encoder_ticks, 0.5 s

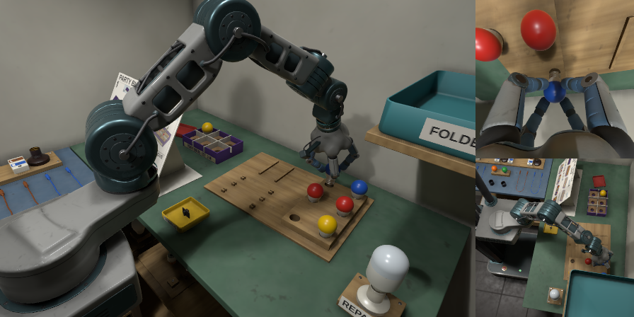R joints -12 34 41 85 -6 31 -54, 745 -143 96, 39 -6 -92, 75 60 28, 37, tips 0 -28 156, 29 0 157, 0 28 156, -27 0 157. Torso joints 590. Base. Camera 40 -422 533, 63 59 -51, 70 -72 3
1911,2436,2515,3015,1980,2405,1435,37,0,-28,156,29,0,157,0,28,156,-27,0,157,590,0,0,2048

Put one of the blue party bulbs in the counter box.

1836,2438,2415,3030,1998,2496,1466,22,0,-18,152,11,0,149,0,11,149,-10,0,149,590,0,0,2048
